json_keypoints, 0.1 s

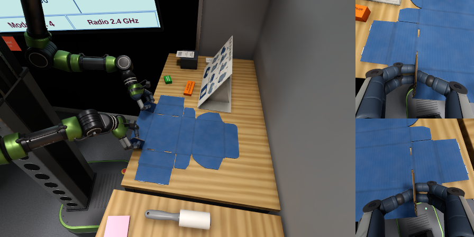R 365 -88 49, 55 -12 -83, -20 -98 1, 0, tips 0 -7 128, 12 8 129, -12 7 130. L 409 135 49, 55 -11 -83, -19 -98 0, 0, tips 0 8 127, 12 -7 129, -12 -6 130. Base. Camera 506 -599 750, 3 68 -73, 100 -5 0
{"right": {"points": [299.4, -74.3, 148.0, 367.0, -78.5, 48.4, 363.0, -98.1, 48.6], "thumb": [0.0, -7.0, 127.6], "index": [11.5, 7.5, 129.2], "middle": [-11.5, 7.0, 129.8]}, "left": {"points": [342.6, 148.0, 148.0, 406.9, 125.5, 48.8, 410.7, 145.1, 48.7], "thumb": [0.0, 7.8, 127.5], "index": [11.5, -6.8, 129.3], "middle": [-11.5, -6.3, 130.1]}, "base": [0.0, 0.0, 0.000]}

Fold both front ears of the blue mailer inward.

{"right": {"points": [337.3, -79.9, 162.0, 377.5, -78.0, 48.5, 373.6, -97.6, 48.6], "thumb": [0.0, 9.0, 114.7], "index": [11.5, -6.5, 121.2], "middle": [-11.5, -5.9, 121.7]}, "left": {"points": [381.6, 142.0, 161.3, 417.8, 124.1, 47.8, 421.7, 143.7, 47.7], "thumb": [0.0, -8.3, 114.7], "index": [11.5, 7.2, 121.5], "middle": [-11.5, 6.2, 121.1]}, "base": [0.0, 0.1, 0.000]}
